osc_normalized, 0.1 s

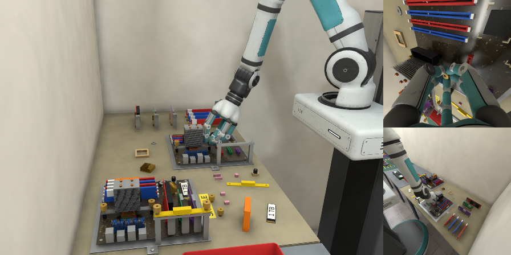R 410 -196 849, 51 13 -85, -58 78 -23, 13, tips 0 -13 147, 9 -5 144, 8 12 147, -10 12 146, -16 -5 148. Base. Camera 681 845 1332, -18 -91 -38, -98 19 1

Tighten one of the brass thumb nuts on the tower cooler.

[0.000, 0.000, 0.000, 0.161, 0.039, -0.271, 1.00, 0.000, 0.000, 0.000, 0.007, 0.000, 0.007, 0.000, 0.000, 0.000, -0.001, -0.007, -0.001, 0.007, -0.003, -0.005, 0.000, 0.000, 0.000]
